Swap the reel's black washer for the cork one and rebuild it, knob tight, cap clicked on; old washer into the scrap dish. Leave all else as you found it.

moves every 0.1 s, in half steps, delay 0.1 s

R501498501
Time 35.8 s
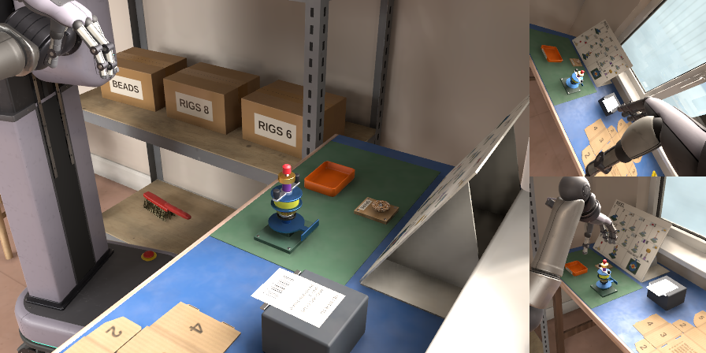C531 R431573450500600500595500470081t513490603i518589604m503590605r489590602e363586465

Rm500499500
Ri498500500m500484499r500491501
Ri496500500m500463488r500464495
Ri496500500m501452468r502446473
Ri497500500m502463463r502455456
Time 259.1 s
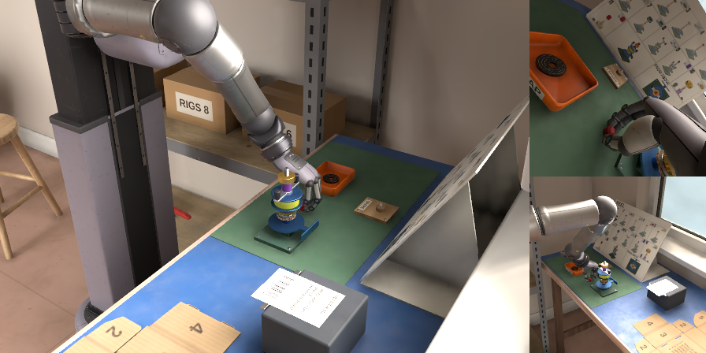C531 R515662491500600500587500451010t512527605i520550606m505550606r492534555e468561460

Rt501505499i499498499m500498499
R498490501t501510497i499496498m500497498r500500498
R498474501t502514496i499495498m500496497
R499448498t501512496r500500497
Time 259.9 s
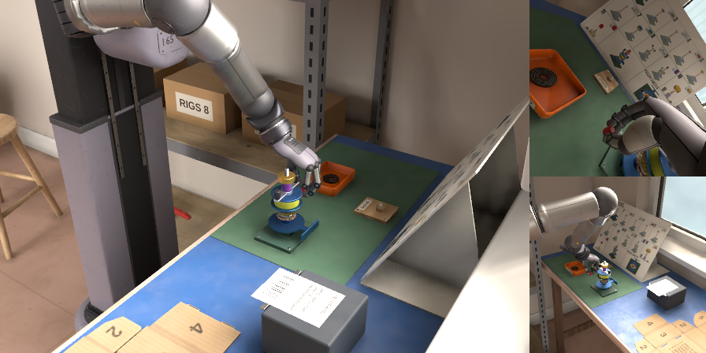C531 R515650490500600500587500451007t512529604i520549606m506548605r492534552e465552459

R479382456r500500498
R474394445
R468410430r500500498
R466436426
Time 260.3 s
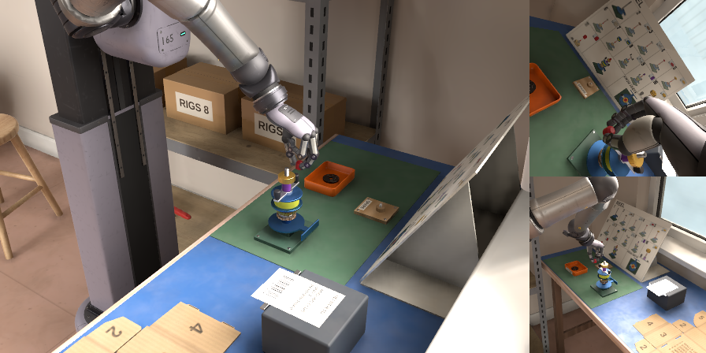C531 R512632483500600499588499452008t512528604i520549606m506548605r492534550e453536456

R469466434e420480475
R477488453r500501499
R488500472
hold
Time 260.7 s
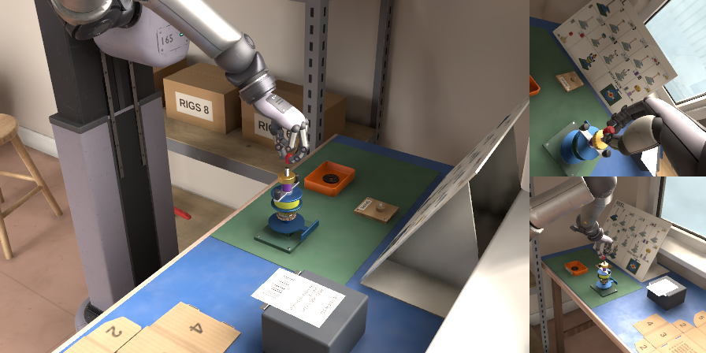C531 R507624472500600500588500452008t512528604i520549606m506548605r492534548e439531452

hold
Rr500501499
R499498503
R499500503
R499504503
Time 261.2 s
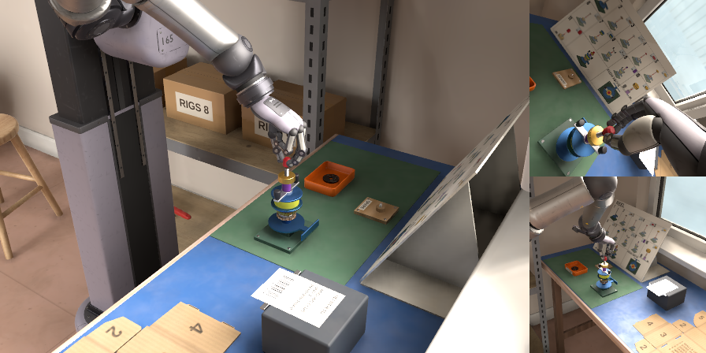C531 R506624471500600499588500452008t512528604i520549606m506548605r492536547e437531451

R499510503
R498516501
R498520501t501509497i499495498m499496498
R501516502t500503499i500498499m500499499
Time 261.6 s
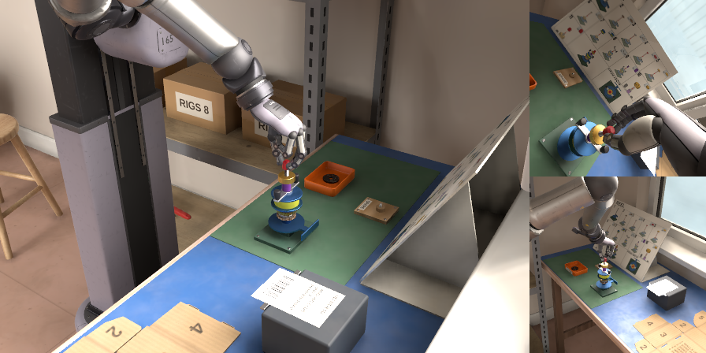C531 R506626471500600499588500452008t512528604i520549606m506548605r492536547e438532451

Rt500499500i500501500m500501500
Rt500498500i500502500m501502500
Rt500497500i500504500m500503500
Rt500496500i500505500m500505500
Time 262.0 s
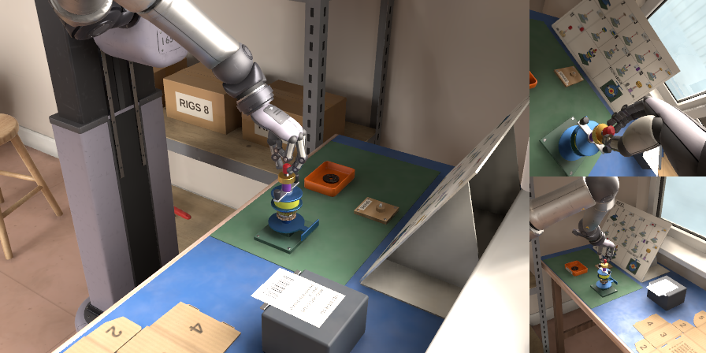C531 R506628471500600499588500452012t512526604i520551606m506550605r492536547e439533450

Rt500494500i500507500m500507500r500499504
Rt500497500i500504500
Rm500503500r500500505
Rm499501500r500499505
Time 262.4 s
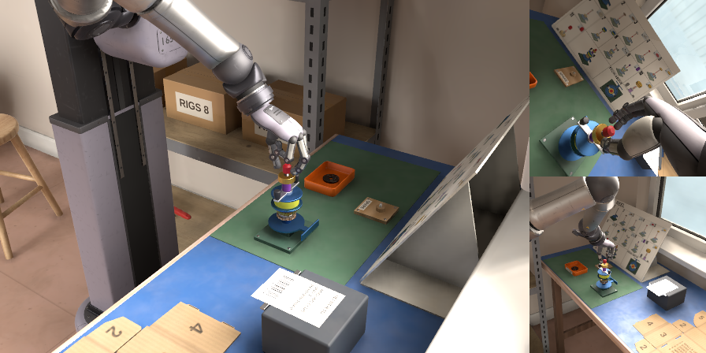C531 R506628471500600499588500452023t512521604i520557606m506556605r492535550e439533450

hold
Rr500499503
hold
hold
R499488503
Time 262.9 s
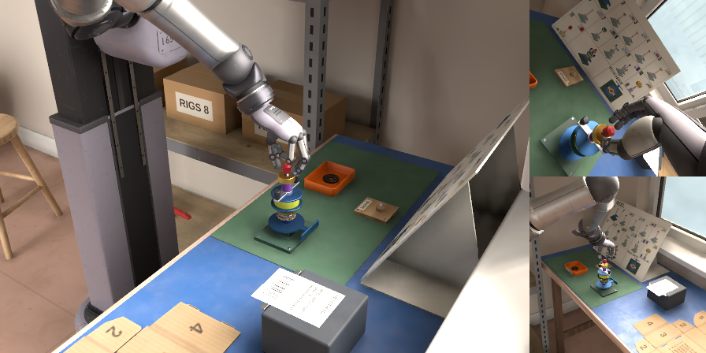C531 R506628471500600499588500452023t512522604i520557606m505557605r492534555e439533450

R499480503t500504500i500495500m500496500
R501478504t500505500i500494500
R501482504i500494500m500495500
R501488504t500504500i500494500m500495500
